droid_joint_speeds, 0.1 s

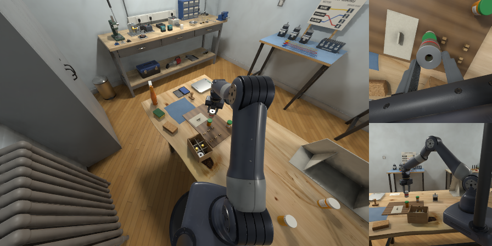R joints -16 54 63 -2 58 20, 622 153 182, 9 -1 -100, -5 -100 0, 39. Torso joints 572. Base. Camera 13 175 810, 58 17 -79, 28 -96 0

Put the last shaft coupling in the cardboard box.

[-0.20, -0.49, 0.96, 0.06, -0.54, 0.14, 0.99, 0.000, 0.000, 0.000, 0.00]
